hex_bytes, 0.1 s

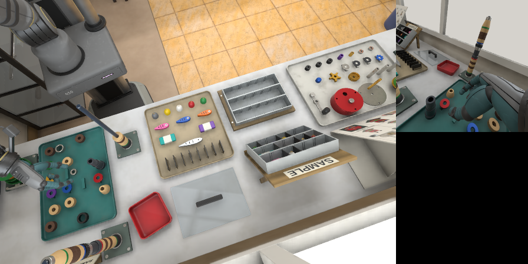R -404 558 94, 43 87 26, 52 0 -85, 21, tips 13 16 105, 13 63 105, 6 36 62. Base. Camera 1419, -5 93 35, 100 6 0

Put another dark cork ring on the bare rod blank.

6F88907D37B1802890BE8800800800800800800800800800800800800
